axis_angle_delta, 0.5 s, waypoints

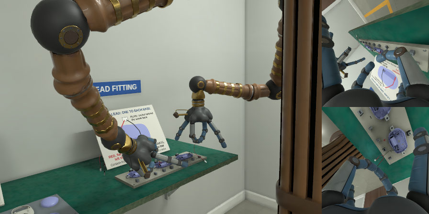R 449 -79 963, 0 0 -100, 17 -99 0, 0, tips 0 -8 163, 130 0 170, 0 9 163, -129 0 170. L 453 205 948, 24 -80 -55, -16 52 -84, 12, tips 0 16 163, 146 -1 158, 0 -16 163, -146 0 158. Base. Camera -320 846 1302, 74 -66 -13, -67 -74 -4

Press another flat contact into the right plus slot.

right position: 0.0 0.0 0.0; rotation: 0.18 0.98 0.09 0.4; thumb: 0.0 0.2 -0.1; index: 0.0 0.0 0.0; middle: 0.0 -0.3 -0.3; ring: 0.0 0.0 0.0
left position: 0.0 0.0 0.0; gripper: 1.2; thumb: 0.0 0.0 0.0; index: 0.0 0.0 0.0; middle: 0.0 0.0 0.0; ring: 0.0 0.0 0.0
base: 0.0 0.0 0.0
